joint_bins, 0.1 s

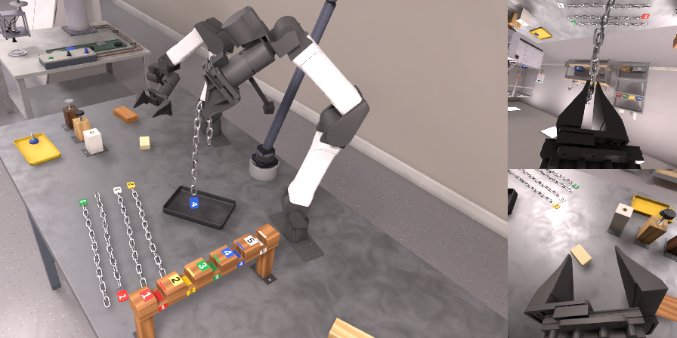R joints -55 -11 144 47 31 75, 300 -354 116, 71 48 -52, 66 -71 24, 75. L joints 25 -15 63 82 92 4, 291 195 381, 72 -30 -63, 36 93 -3, 14. Camera 625 977 839, -42 -70 -58, -88 46 8

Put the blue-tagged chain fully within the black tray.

128 128 128 128 128 128 255 142 137 132 128 128 127 12
